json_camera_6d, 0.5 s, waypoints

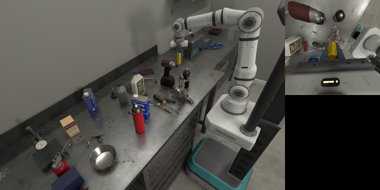R 258 -258 1109, 15 77 61, 96 4 -29, 25. Base. Camera 853, -10 -76 -64
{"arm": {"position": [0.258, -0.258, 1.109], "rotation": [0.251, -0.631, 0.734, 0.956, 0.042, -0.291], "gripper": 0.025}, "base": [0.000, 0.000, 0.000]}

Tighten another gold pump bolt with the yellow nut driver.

{"arm": {"position": [0.257, -0.258, 1.108], "rotation": [-0.047, -0.614, 0.788, 0.987, -0.149, -0.057], "gripper": 0.015}, "base": [0.000, 0.000, 0.000]}
